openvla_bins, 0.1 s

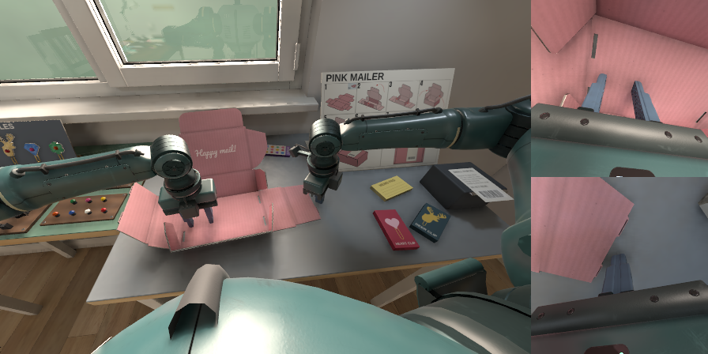R 154 61 529, 16 67 73, 56 -67 49, 0. L -167 110 479, 0 70 72, 97 -17 17, 39. Base. Head -15 45. Camera 430, 0 -71 -70

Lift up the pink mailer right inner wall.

126 128 128 128 128 128 0 128 128 128 128 128 128 93 128 128 128 128 128
